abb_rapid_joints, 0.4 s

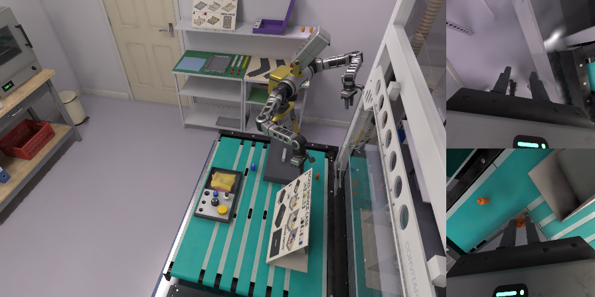R joints 83 78 -68 67 -95 92 -12, 442 -588 124, 21 0 -98, 0 -100 0, 20. L joints 111 27 -91 107 -84 90 70, 427 60 181, 26 0 -97, -17 -98 -5, 40. Torso joints 410. Base. Camera 808 -1619 1370, -47 52 -71, 76 64 -4
T_ROB_R: MoveAbsJ [83.0,78.4,-67.6,67.4,-94.8,91.8,-11.9], vmax, fine, tool0;
T_ROB_R: g_MoveTo 20.0;
T_ROB_L: MoveAbsJ [111.5,27.0,-91.4,106.9,-84.2,89.9,69.8], vmax, fine, tool0;
T_ROB_L: g_MoveTo 39.7;
Set_torso [410.3];
Set_base [0.0,0.0,0.0];

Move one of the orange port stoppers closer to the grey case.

T_ROB_R: MoveAbsJ [79.6,91.6,-67.0,70.0,-89.5,90.8,-21.6], vmax, fine, tool0;
T_ROB_R: g_MoveTo 15.8;
Set_base [-0.2,0.0,0.0];
